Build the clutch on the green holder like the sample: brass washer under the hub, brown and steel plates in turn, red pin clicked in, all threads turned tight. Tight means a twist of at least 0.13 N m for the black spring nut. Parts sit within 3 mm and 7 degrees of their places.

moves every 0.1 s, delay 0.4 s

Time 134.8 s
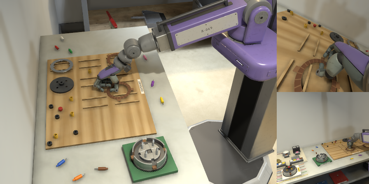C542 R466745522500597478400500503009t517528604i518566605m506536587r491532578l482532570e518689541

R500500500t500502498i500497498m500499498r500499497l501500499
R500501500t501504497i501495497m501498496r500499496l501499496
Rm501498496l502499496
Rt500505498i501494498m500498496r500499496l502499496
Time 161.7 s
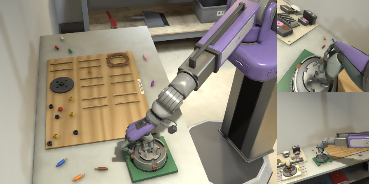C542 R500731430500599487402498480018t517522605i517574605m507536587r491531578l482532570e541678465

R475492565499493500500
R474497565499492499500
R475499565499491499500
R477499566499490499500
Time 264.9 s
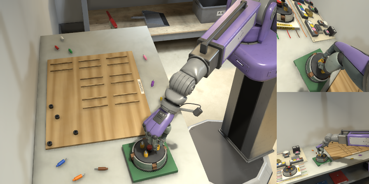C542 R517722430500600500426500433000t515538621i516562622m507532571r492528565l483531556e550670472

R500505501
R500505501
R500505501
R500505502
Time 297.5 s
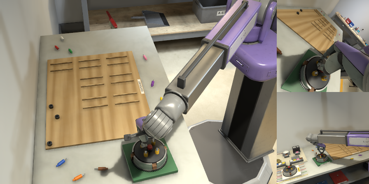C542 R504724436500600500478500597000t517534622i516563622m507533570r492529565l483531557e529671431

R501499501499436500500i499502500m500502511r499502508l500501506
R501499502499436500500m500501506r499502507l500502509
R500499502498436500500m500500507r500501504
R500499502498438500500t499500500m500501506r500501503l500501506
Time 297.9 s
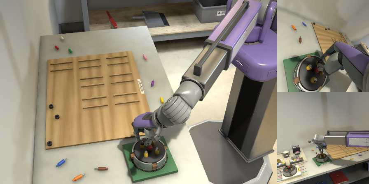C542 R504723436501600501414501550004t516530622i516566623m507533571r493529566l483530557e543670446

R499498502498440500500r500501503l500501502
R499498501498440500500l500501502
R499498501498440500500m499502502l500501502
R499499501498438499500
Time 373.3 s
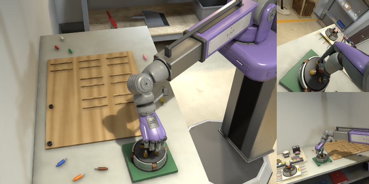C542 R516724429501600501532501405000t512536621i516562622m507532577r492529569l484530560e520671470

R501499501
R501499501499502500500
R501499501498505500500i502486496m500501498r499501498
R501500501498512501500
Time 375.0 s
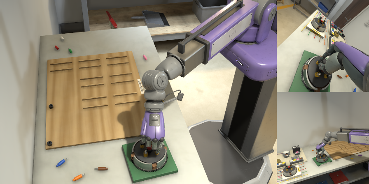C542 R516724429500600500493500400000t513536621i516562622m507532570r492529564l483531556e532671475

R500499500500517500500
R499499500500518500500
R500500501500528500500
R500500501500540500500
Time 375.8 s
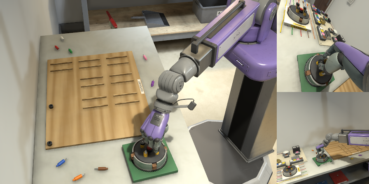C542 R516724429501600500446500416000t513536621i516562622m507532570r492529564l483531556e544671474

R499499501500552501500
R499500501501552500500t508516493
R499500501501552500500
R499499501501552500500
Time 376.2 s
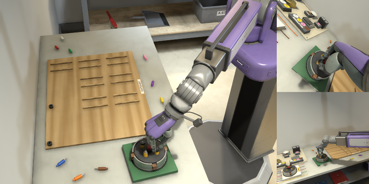C542 R516724429501600500405501467000t513536621i516562622m507532570r492529564l483531556e554671463

R499499502501553500500
R499499501501552499500
R499499501501552499500t509517493
R500499502501551499500
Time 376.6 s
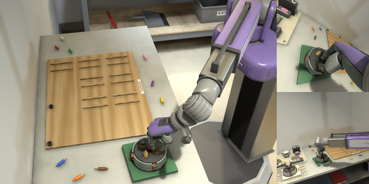C542 R516724429500600499406500535000t513536621i517562622m507532570r492529564l483531556e555671446

R500499502501537499500
hold
hold
R498499502501501499500
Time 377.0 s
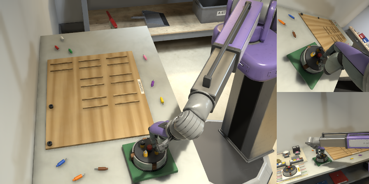C542 R516724429499600499443500582000t513536621i517562622m507532570r492529564l483531556e545672430

hold
hold
R500499501500500500500
Rt509516493i501488497
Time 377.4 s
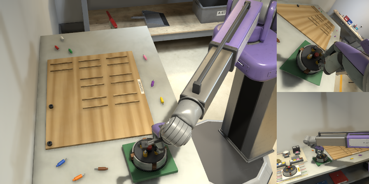C542 R517724429499600500480500598000t514536621i516562622m507532570r492529564l483531556e538672425

hold
hold
hold
R498499502t504508498i501494499r500500499
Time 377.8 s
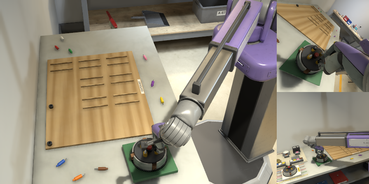C542 R517724429499600500481499598000t514536621i516562622m507532570r492529564l483531556e538672424

R497499502500500499500t499500500i500499500r500500501
R496499502t500499500i500501500r499500500
Rr500500499
R498499502500500499500t502500499i500501500r500500499
Rt502501499i500501500
R500499502t501497499i499505500m500500501r500500501l500500501
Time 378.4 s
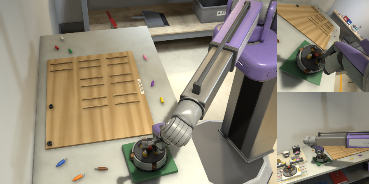C542 R517724429499600500481499598000t515536621i516563622m507532570r492529564l483531556e538672424

Rt501492500i499507500m500500503r500500503l499501504
Rt501491500m500502511r499502509l500500505
Rt500494501i500503500m500501507l500500507
Rt500498501m499503510r500502508l500500510
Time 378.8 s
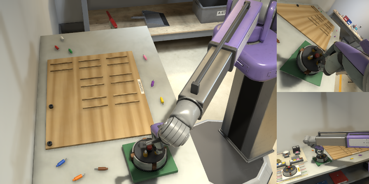C542 R516724429500600500481500598001t514532621i516564622m507532570r492529565l483531557e537672425

Rm499502507r500501505l500501508
Rm499502507l500500505
Rm500501503l500501502
Rm500501502l500501502
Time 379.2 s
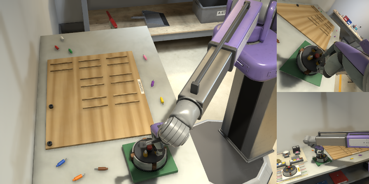C542 R516724429500600500481500598013t515524621i515570623m507534578r491530572l482531562e537672425

hold
R500494501
R499485502
R490479508500499500500
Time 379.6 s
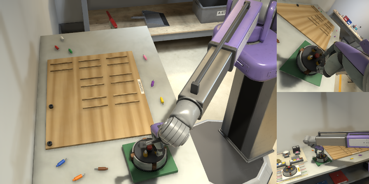C542 R516724429500600500481500598014t515524622i515571623m506536586r491531578l482532570e537672425

R477478517500497500500
R462483527500495500500
R451489534500494500500
R446495538500492500500
R444497539500491500500
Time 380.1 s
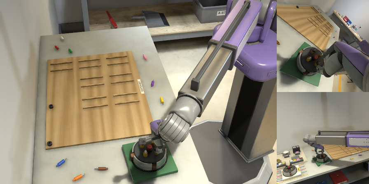C542 R516721429500600500481500598014t515524622i515571623m506536586r491531578l482532570e536668425

R443498540500490501500
R442499540500489501500
R442500540500488501500
R442499540500488501500
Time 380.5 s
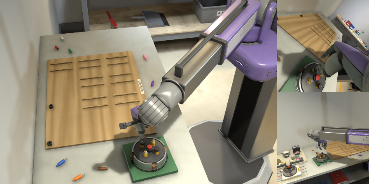C542 R497715442501600500473500596014t515524622i515571623m506536586r491531578l482532570e523664436

R443499540500488501500
R443499540500488501500
R443500540500488501500
R443499540500488501500
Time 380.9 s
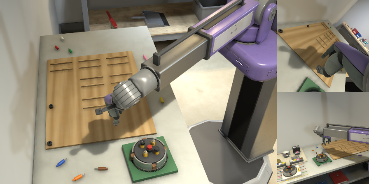C542 R475715457501600500459500591014t515524622i515571623m506536586r491531578l482532570e507664451

R442499540500488501500
R443499540500489501500
R442502540500490502500
R443507539499490502500
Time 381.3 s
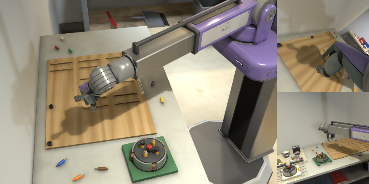C542 R453715472501600500445500584014t515524622i515571623m506536586r491531578l482532570e491664466

R449517536499491501500
R459529529500493501500
R473535520500495501500
R486534510500497501500
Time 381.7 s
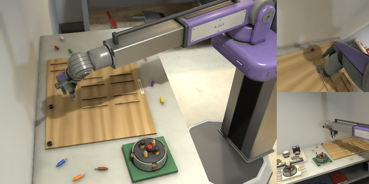C542 R430715487501600501434500575014t515524622i515571623m506536586r491531578l482532570e473664481

R495524504500498501500
R499513501
hold
hold
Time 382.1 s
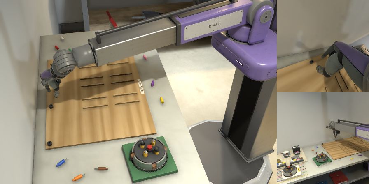C542 R414723498501600500427500568014t515524622i515571623m506536586r491531578l482532570e459672492

R501499501
hold
hold
hold
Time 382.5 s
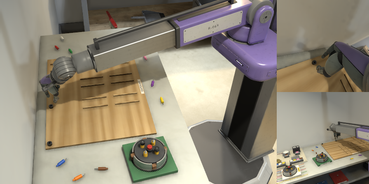C542 R412732500500600500425500566014t515524622i515571623m506536586r491531578l482532570e458679494

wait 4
R501499500
hold
hold
hold
R498509498
R495518495
R495523495
R498519498
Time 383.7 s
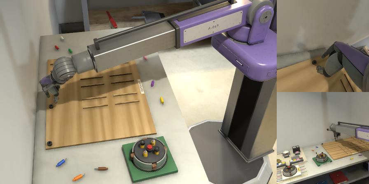C542 R412732499500600500425500567014t515524622i515571623m506536586r491531578l482532570e459679493

R500511500499500500500
hold
hold
Rt500501500i500499500
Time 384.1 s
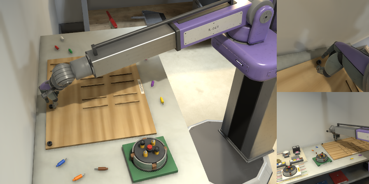C542 R410737498500600500425500567014t515524622i515571623m506536586r491531578l482532570e457684492

Rt500505500i500496500
hold
Ri500495500
Rt500505500i500495499
Ri501495499
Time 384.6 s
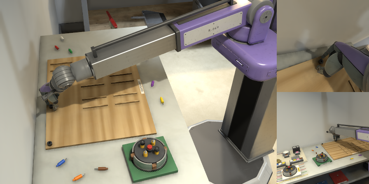C542 R410740498500600499425500567014t515524622i515570623m506536586r491531578l482532570e456686492

Rt500505500i500498500
Rt500505500i500501501
Rt500505500
Rt500506500i500498500
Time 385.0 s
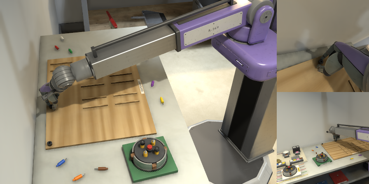C542 R410740497500600499425500567008t515528622i515565623m506536586r491531578l482532570e456686492

Rt500506499i500496499
Rt500506500i500499500
Rt501505498i501496499
Rt501510496i501492498m500498496r500499496l501499497
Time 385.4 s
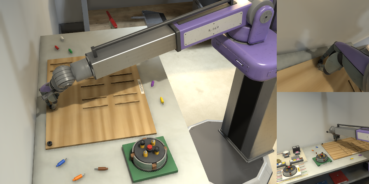C542 R410740497500600499425501567003t515533623i516564622m506536586r491531578l482532570e456686492

Ri501490498l502499496
Rm500498496r500499496
Rm501498496r500499496l502500496
Rm501499496r500499496l501499496
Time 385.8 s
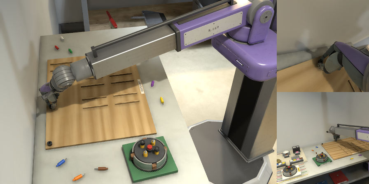C542 R410740497500600499425501567001t515534623i516563622m506536586r491531578l482532570e456686492

Rm500499496r500499496l501499496
Rm500499496r500499496l501499496
R501499501m500499496r500499496l501500497
R501496501m500499496r500499496l500500497
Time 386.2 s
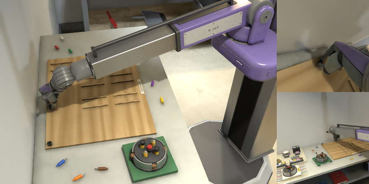C542 R410740498500600499425500567000t515535622i516562622m506534582r492530574l483531565e456686492

R501491501m500499496r500499496
R501484501
R502475500500496500500m500500497r500500497l500501499
R504464499500489500500
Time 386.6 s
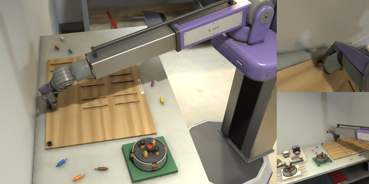C542 R410740498500600499425500567000t515535622i516562622m507533576r492529570l484530560e456686492

R511455495500478500500
R521448489500467500500m500500498r500501497
R532454483500460500500
R540467479500457500500
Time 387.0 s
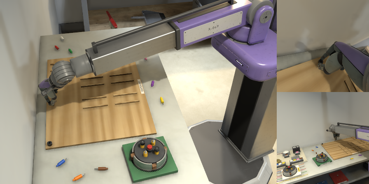C542 R411733497500600500423500564000t515534622i516561622m507532572r492528566l483531557e457681492

R544481476499456500500
R545491475499455500500
R545496476499454500500
R543499477499455500500
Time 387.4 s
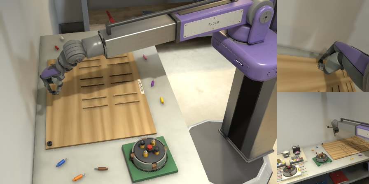C542 R419716492500600500403500525000t515534622i516561622m507532570r492529564l483531557e468666498

R541499478499455499500
R540500478499455499500
R540500478499454499500
R540500478499454499500
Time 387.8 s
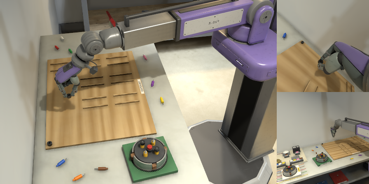C542 R437712483500600501406500465000t515534622i516561622m507532570r492529564l483531557e483662504

R540499478499454499500
R539499478499454499500
R540500478500454499500
R540500478500455499500
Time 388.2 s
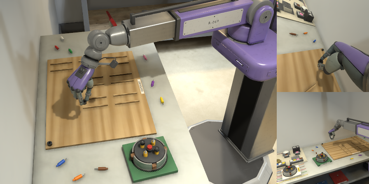C542 R452712474499600501443501418000t515534622i516561622m507532570r492529564l483531557e488662508

R541500478500455499500
R542499477499455499500
R543500477500455499500
R545500475500455499500
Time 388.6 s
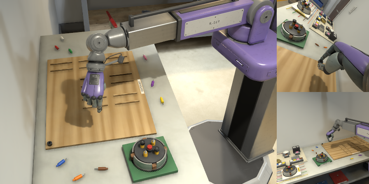C542 R467712465498600501500501400000t515534622i516561622m507532570r492529564l483531557e487661504

R547500474501454498500
R551500472501454498500
R552502471501457498500
R552506471501462498500
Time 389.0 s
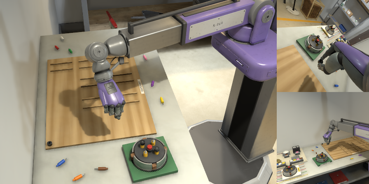C542 R483712456497600499557501418000t515534622i516561622m507532570r492529564l483531557e487661492

R543511477502470499500
R529516485502481499500t502510497i501493498
R515516493501490499500
R507510498
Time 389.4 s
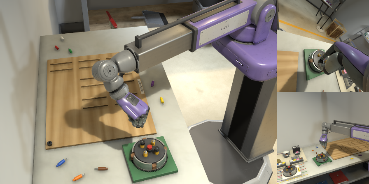C542 R500713446498600499591501458000t515534622i516561622m507532570r492529564l483531557e494662470

R503503500
hold
hold
hold
